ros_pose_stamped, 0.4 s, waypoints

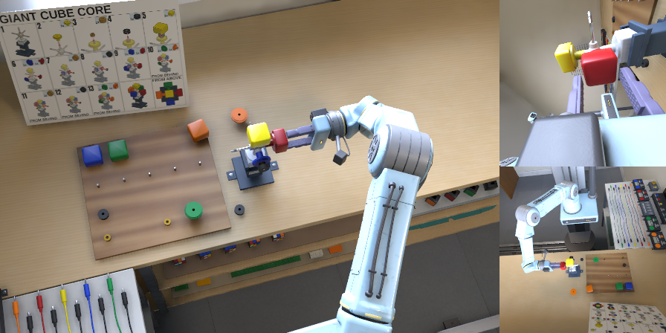R 595 -89 174, 2 100 -1, 0 -1 -100, 49. Base. Camera 82 234 1336, 36 -16 -92, -28 -96 6
pose: {position: {x: 0.5954, y: -0.0885, z: 0.1745}, orientation: {x: -0.710, y: 0.005, z: -0.007, w: 0.704}}
gripper: {position: 0.0492}
base: {forward: 0.0000, left: 0.0000, turn_left: 0.000}

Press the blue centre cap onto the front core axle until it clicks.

pose: {position: {x: 0.5864, y: -0.1016, z: 0.1895}, orientation: {x: -0.758, y: -0.053, z: 0.077, w: 0.645}}
base: {forward: 0.0000, left: 0.0003, turn_left: 0.001}
